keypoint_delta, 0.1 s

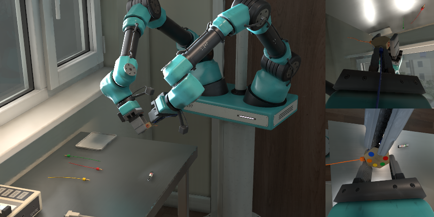R -87 715 1789, 53 77 -36, -18 -31 -93, 45. L -44 668 1780, -62 65 43, -73 -29 -62, 8. Camera 1611, -1 34 94, 100 2 0

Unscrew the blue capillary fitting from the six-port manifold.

R500500500498497490501503509 L496499495509509500490491499
